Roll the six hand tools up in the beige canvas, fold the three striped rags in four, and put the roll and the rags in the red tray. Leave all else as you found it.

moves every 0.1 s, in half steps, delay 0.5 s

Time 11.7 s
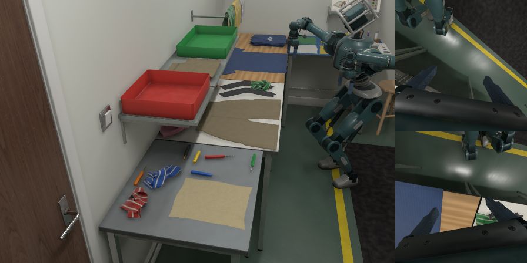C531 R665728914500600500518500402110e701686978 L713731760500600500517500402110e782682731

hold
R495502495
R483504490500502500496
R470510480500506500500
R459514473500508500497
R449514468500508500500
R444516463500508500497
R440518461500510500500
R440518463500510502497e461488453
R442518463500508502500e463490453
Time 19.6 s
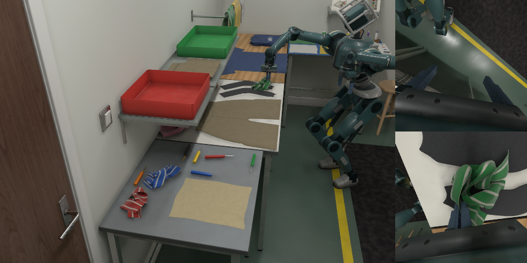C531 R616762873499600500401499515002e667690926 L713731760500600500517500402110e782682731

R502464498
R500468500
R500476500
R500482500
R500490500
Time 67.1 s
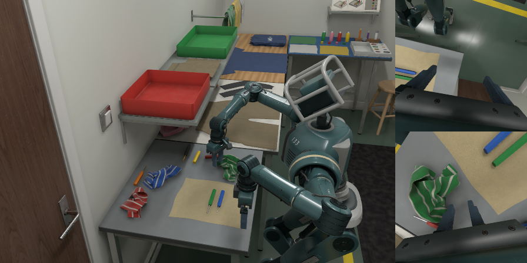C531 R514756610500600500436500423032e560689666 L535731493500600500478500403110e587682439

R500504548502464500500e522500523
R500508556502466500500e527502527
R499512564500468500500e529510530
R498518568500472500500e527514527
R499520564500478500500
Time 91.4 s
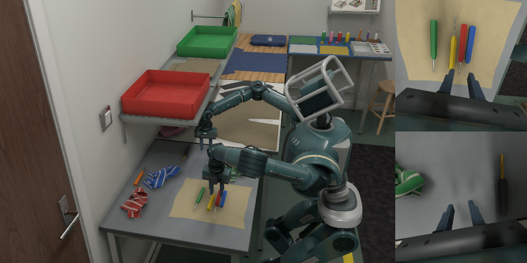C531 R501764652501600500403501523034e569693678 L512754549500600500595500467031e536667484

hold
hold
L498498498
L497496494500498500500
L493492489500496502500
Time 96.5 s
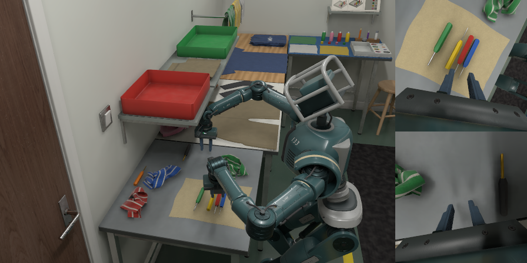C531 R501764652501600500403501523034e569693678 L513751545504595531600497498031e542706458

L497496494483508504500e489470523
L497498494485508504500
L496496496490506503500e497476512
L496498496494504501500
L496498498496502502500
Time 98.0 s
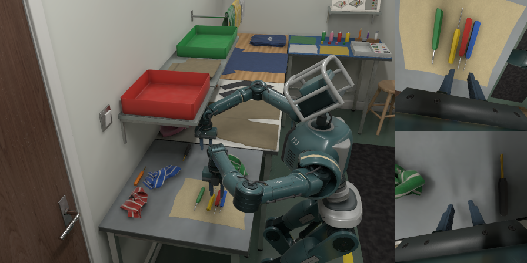C531 R501764652501600500403501523034e569692678 L512751544500600500597500477031e533691472

L510538501
L508536501e498506500
L504528500
L500518502
L500508500
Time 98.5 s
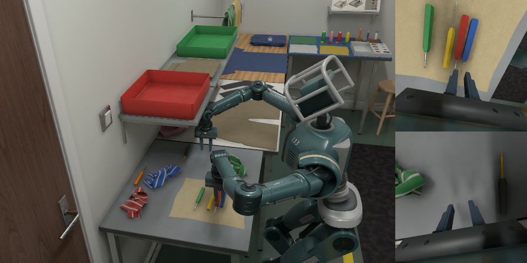C531 R501764652501600500403501523034e569692678 L515759544500600500597500476015e532694472

L500502500
hold
hold
L500500500
L500502500
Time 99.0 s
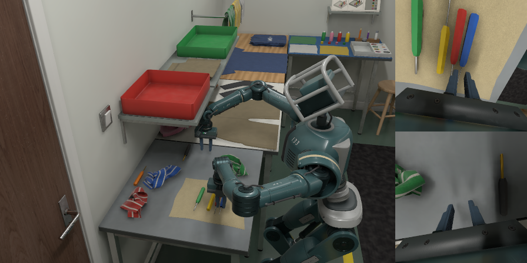C531 R501764652500600500403501523034e569692678 L516767545500600500597500475015e531696473

L500504500
L500506500
L500508500
L500510500
L500510500
L500510500
L500510500
L500510500
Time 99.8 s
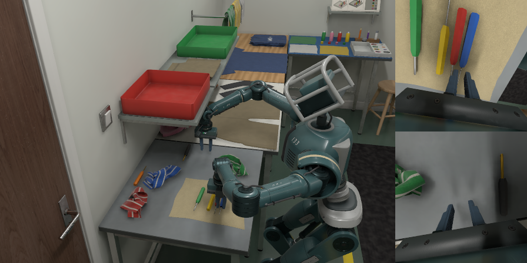C531 R501764652501600500403501523034e569692678 L516768545500600500597500475015e531697473

L500510502
L500510502
L498510500
L498510500
L500508500500500500497
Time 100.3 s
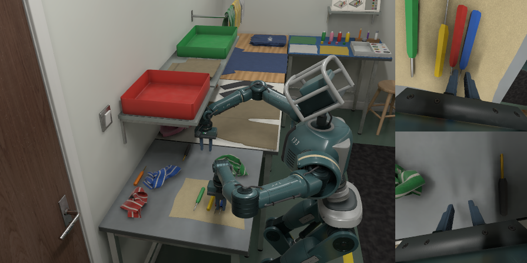C531 R501764652501600500403501523034e569692678 L516770545500600500597500475015e531698473

L500500500
hold
hold
hold
hold
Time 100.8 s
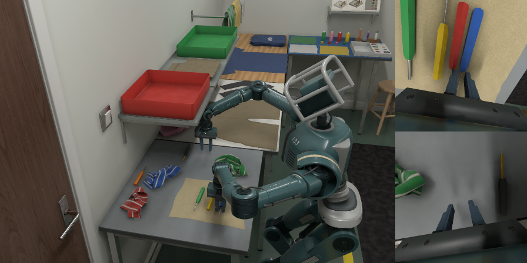C531 R501764652500600500403500523034e569692678 L516773545499600500597500475015e530699474

hold
L502498500
L502494500
hold
hold
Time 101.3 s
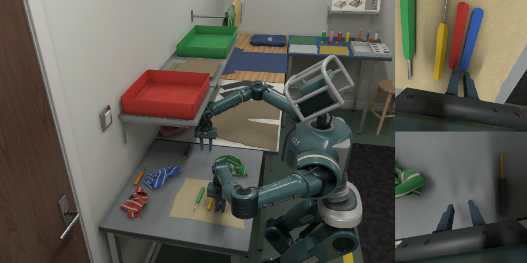C531 R501764652501600500403501523034e569692678 L516773545500600500597500475012e530699474

hold
L500500500500500500497
hold
L500500500500500500497
hold
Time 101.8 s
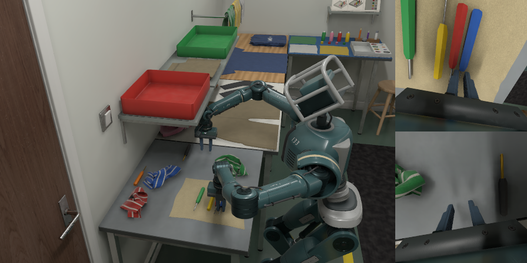C531 R501764652501600500403501523034e569692678 L516772545500600500597500475012e531699473

L500500500500500500497
hold
hold
hold
hold
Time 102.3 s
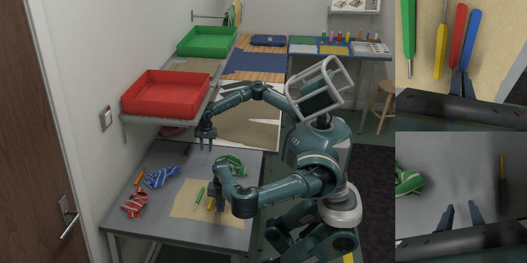C531 R501764652501600500403501523034e569692678 L516772545500600500597500475002e531699473

hold
L500496502
L502492504
L503492508
L507492513
L508494515
L510498517502498498500
L510500519
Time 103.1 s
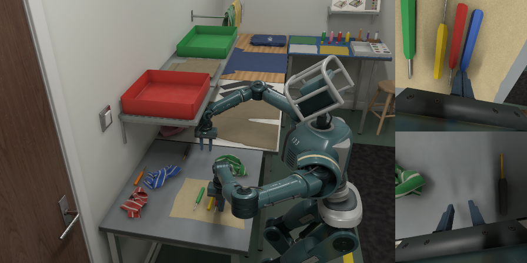C531 R501764652501600500403501523034e569692678 L516771545500600500597500475000e531699474

L510500521
L508504519
L506508515
L505508509500498500500
L502508504
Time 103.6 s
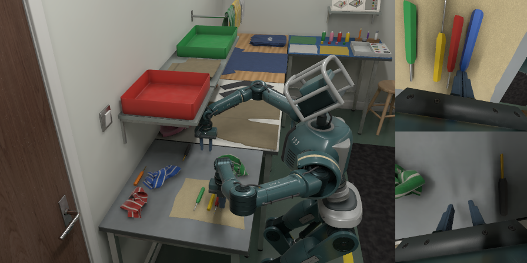C531 R501764652501600500403501523034e569692678 L518770548500600500597500476000e529698476

hold
hold
hold
L500500500500500500512
hold
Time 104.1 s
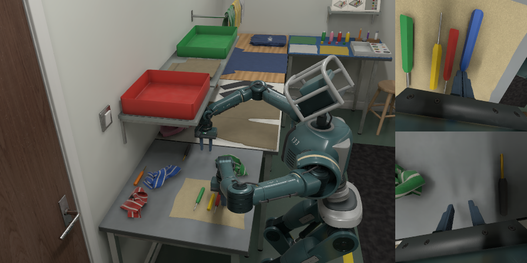C531 R501764652501600500403501523034e569692678 L520771553500600500597500477000e527699480

hold
hold
hold
hold
L500492500
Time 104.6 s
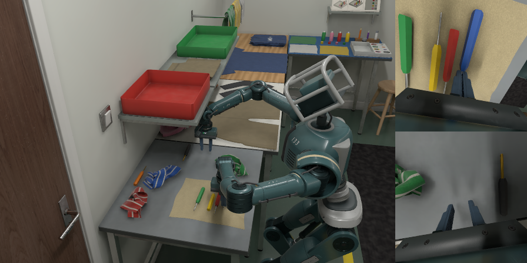C531 R501764652501600500403501523034e569692678 L520772553500600500597500477005e527699480

L500484498
L498478496
L493476491
L480482486
L470492480
L466500480
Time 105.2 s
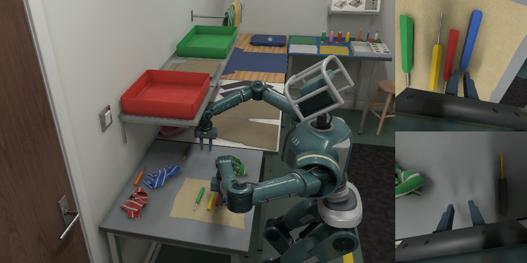C531 R501764652501600500403501523034e569692678 L520771553500600500597500477012e527699480

L468504480
L479514488
L489524493
L496524498
L500518500
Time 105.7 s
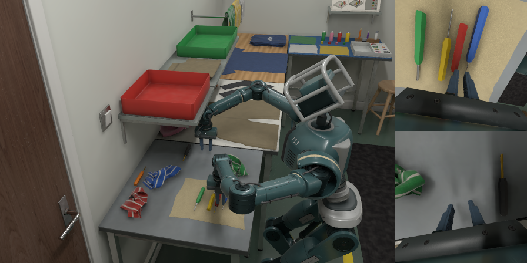C531 R501764652501600500403501523034e569692678 L515766549500600500597500477012e529697477

L500510500
hold
hold
hold
L500500500500500500497
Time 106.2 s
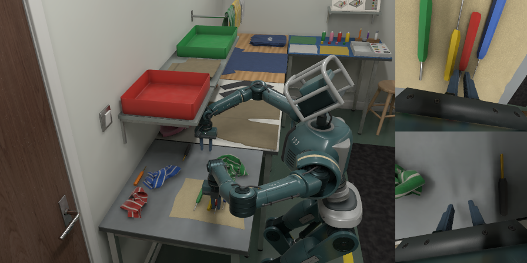C531 R501764652501600500403501523034e569692678 L511771547500600500597500477012e529700476

hold
L500500500500500500497
hold
L500500500500500500497
hold
hold
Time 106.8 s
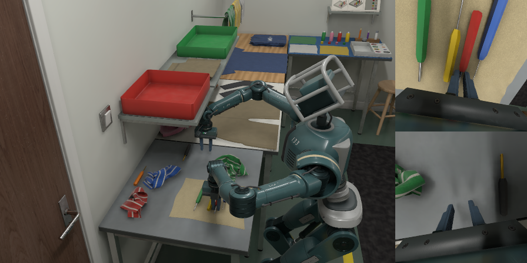C531 R501764652501600500403501523034e569692678 L511772547500600500597500477009e529700476

hold
hold
L500500500500500500506
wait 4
L500496502
L502492504e500486502
L503490508e497490508
L503490512e495498511
L502494518e492500515
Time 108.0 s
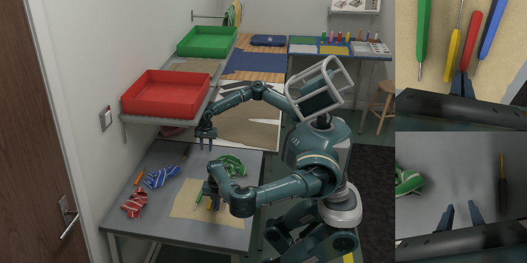C531 R501764652501600500403501523034e569692678 L511772547500600500597500477003e529700476

L504498521e492500517
L504502521e492500519
L504500521e492500519
L504504517e494498513
L503510512
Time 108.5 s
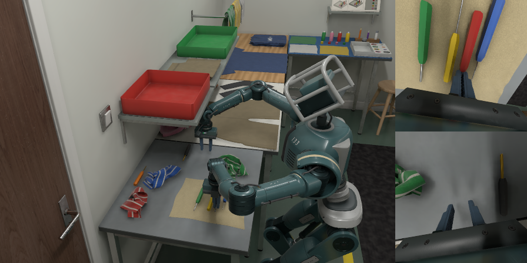C531 R501764652500600500403500523034e569692678 L512770549500600500597500477003e529699477

L501510508
L501506506
hold
hold
hold
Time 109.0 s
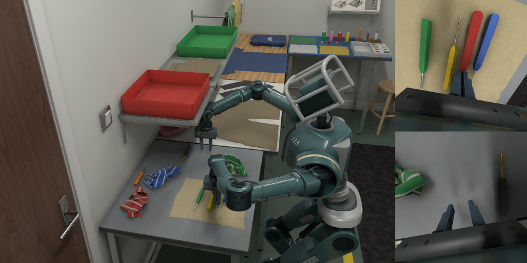C531 R501764652500600500403500523034e569692678 L513770554500600500597500477003e526698482

L500500500500500500510
L500500500500500500506
hold
hold
hold
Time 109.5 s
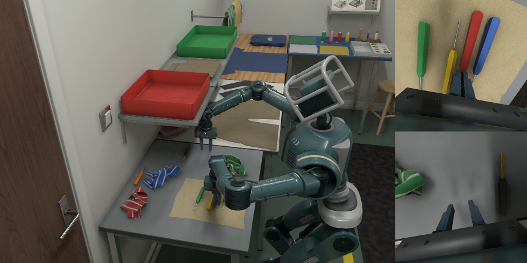C531 R501764652501600500403501523034e569693678 L513772555500600500597500477003e526699483

hold
L500494500
L498486500
L496476498
L493474495500500500508
L484482486500502500500
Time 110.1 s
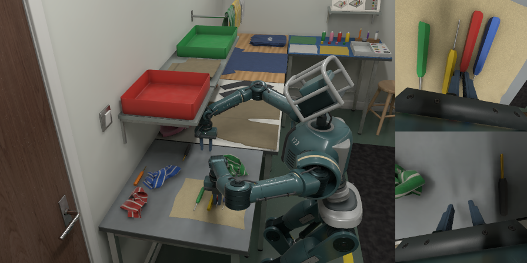C531 R501764652501600500403501523034e569693678 L513772555500600500597500477009e526699483

L474492479500504500509
L472498479
L474500481500502500503
L480500486
L487500490
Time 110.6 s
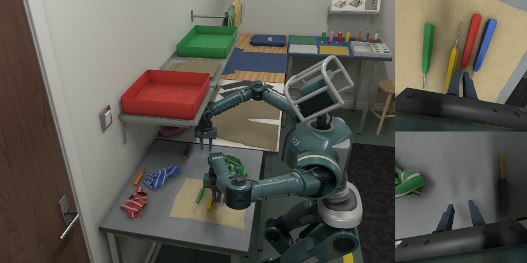C531 R501764652501600500403501523034e569693678 L512767555500600500597500477013e526697483

L495500495
L498500498
hold
hold
L500506500
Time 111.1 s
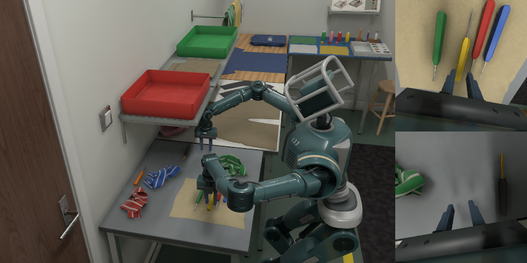C531 R501764652501600500403501523034e569693678 L505766550500600500597500475025e528698479

L500512500
L500518500
L500520502
L500518500
L500514500
L500508500
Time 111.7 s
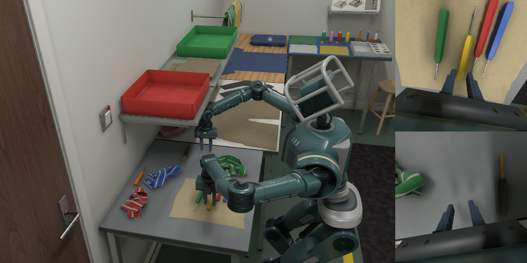C531 R501764652500600500403501523034e569693678 L504767549500600500597500475025e528698479

hold
hold
L500500500500502500496
hold
L500500500500500500496
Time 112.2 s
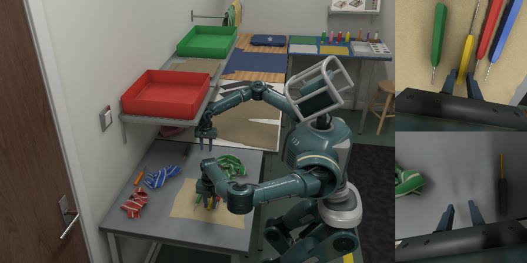C531 R501764652501600500403501523034e569693678 L504771549500600500597500475025e527700479

L500500500500500500496
L500500500500500500496
hold
hold
L500500500500500500496
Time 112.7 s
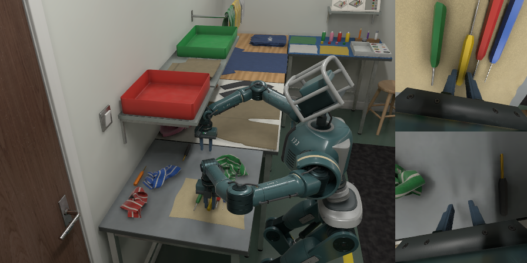C531 R501764652501600500403501523034e569693678 L504772549500600500597500474019e527700480

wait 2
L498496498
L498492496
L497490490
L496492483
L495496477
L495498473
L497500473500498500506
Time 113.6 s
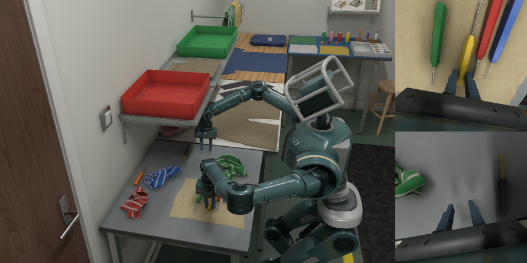C531 R501764652501600500403501523034e569693678 L504771549500600500597500474018e527700479

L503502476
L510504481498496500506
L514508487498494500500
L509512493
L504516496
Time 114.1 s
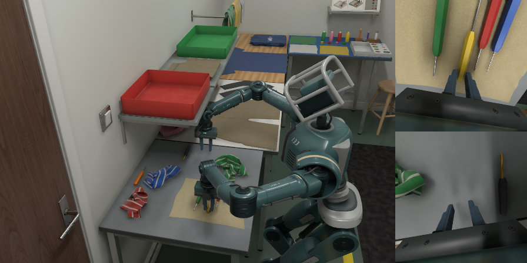C531 R501764652501600500403501523034e569693678 L503770543500600501597500474018e530700475

hold
hold
L498502500500500500500
hold
hold
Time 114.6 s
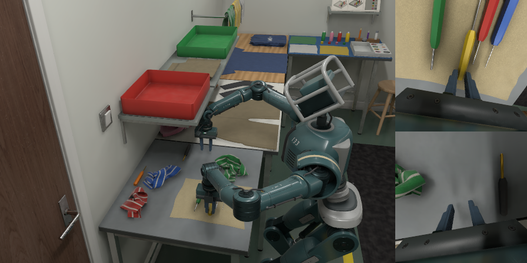C531 R501764652500600500403500523034e569693678 L505770540499600501597501477017e532700471

hold
L500500500
hold
hold
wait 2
L500502500500500500510
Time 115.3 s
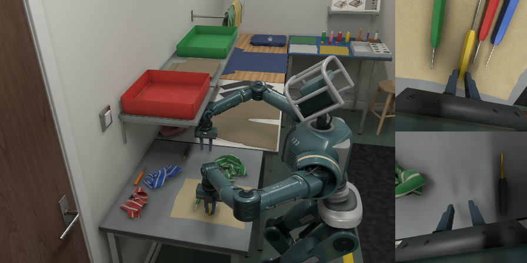C531 R501764652501600500403501523034e569693678 L504770540499600501597501477017e532700471

L500502500500500500508
hold
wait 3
L504498500
L508494503498500498500
L503488512
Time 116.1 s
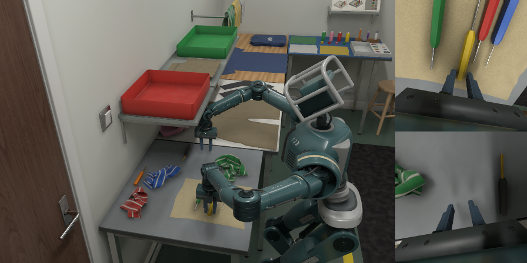C531 R501764652501600500403501523034e569693678 L504770540499600501597501477025e532700471

L495486526500502500503
L492490537
L487496547500502500500
L484500551
L484502552500504500500
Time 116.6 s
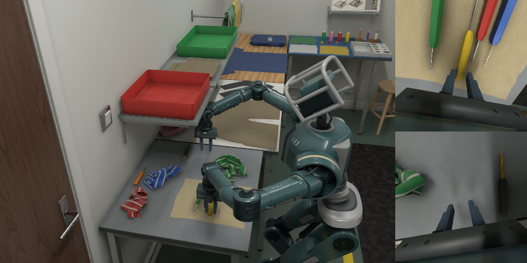C531 R501764652501600500403501523034e569693678 L505769540500600500597500477025e532700471

L486502551
L486500551500502500504
L484500549500502500500
L484500551500502500504
L486502551500502500500
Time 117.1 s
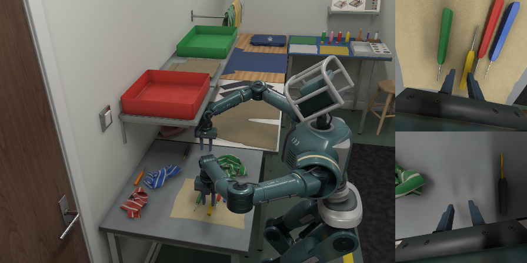C531 R501764652501600500403501523034e569693678 L502767551500600500597500476028e527699481

L487504547500504500500
L490516531
L494530517
L497530506
L500524500
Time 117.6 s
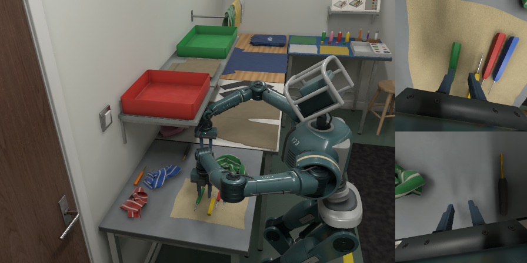C531 R501764652501600500403501523034e569693678 L498767565500600499596499474033e522700495

L500512498
hold
hold
hold
L500512498498500498496
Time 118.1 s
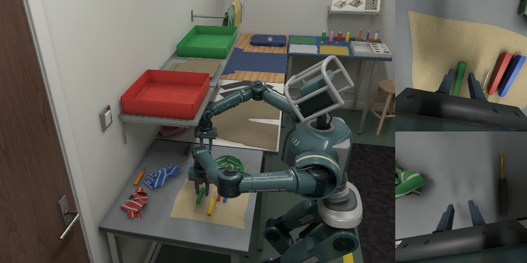C531 R501764652501600500403501523034e569693678 L496772572501600499596499472033e521703503

hold
L502512498498500498496
hold
L504512496498500498496
hold
L502512496498500498496
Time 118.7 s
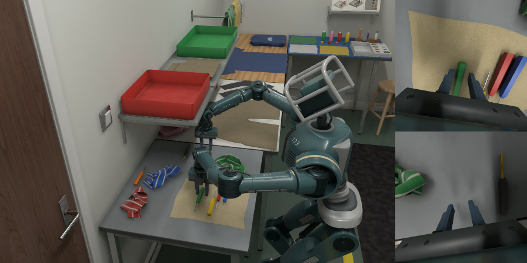C531 R501764652500600500403500523034e569693678 L496772572500600500596500472030e521703503

hold
L502512496498500498496
hold
L502512496498500498496
hold
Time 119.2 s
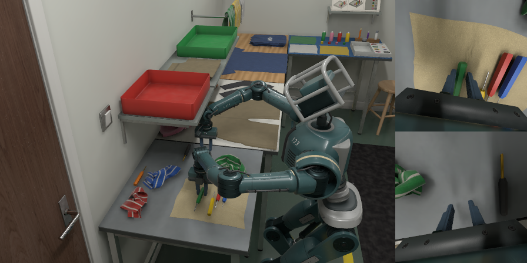C531 R501764652500600500403500523034e569693678 L496772573500600500596500472024e521703503

hold
hold
L504506498
L506502501
L509496505500498500500
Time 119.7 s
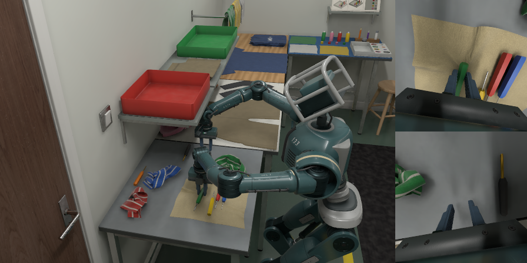C531 R501764652500600500403500523034e569693678 L496772573500600500596500472018e521703503

L515492510
L520492514500496500500e499490510
L526496517500496500500e499492512
L526500517500494500500e499496512
L526500515e501496508
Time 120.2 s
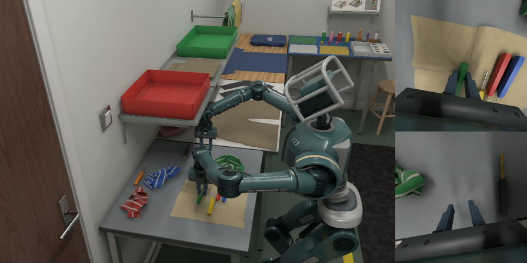C531 R501764652501600500403501523034e569693678 L496772573501600499596499472018e521703504

L529500507500496500500
L530500501
L527500497
L523506495
L515510496
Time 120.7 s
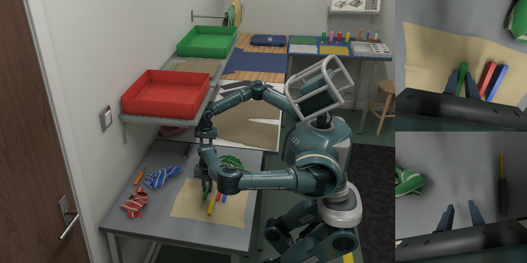C531 R501764652500600500403500523034e569692678 L503771577500600499597499476018e521702506

L506510499
L500508500
L500506500
hold
hold
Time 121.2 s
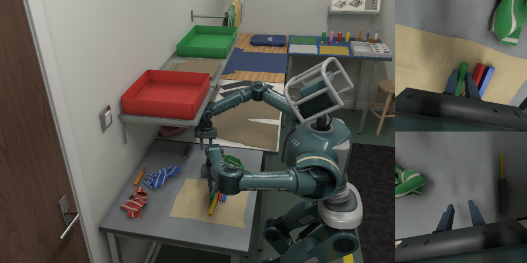C531 R501764652501600500403501523034e569693678 L510772577500600499597500477018e521701505

L500500500
hold
hold
hold
L500500500500500500510
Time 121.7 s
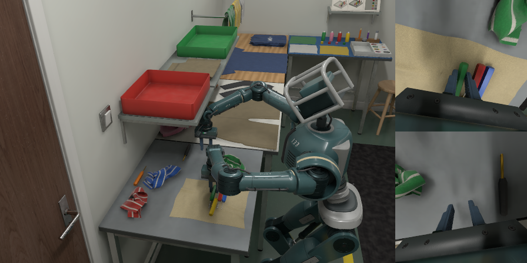C531 R501764652500600500403500523034e569693678 L510773577500600499597500477018e521701504

L500500500500500500506
hold
hold
hold
hold
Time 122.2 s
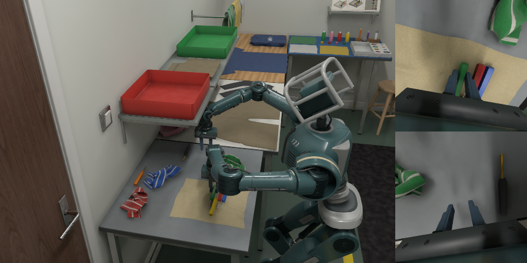C531 R501764652501600500403501523034e569693678 L510772577500600499597500477018e521701505

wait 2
L500492500
L500482500
L498466500
L497454494
L495458473e505472470
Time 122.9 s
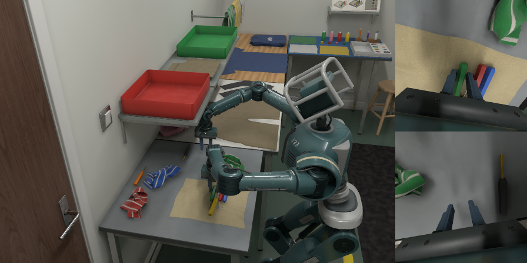C531 R501764652501600500403501523034e569693678 L510772577500600499597500477024e521701505

L491470453
L489478440
L489480436
L489478436
L491478439
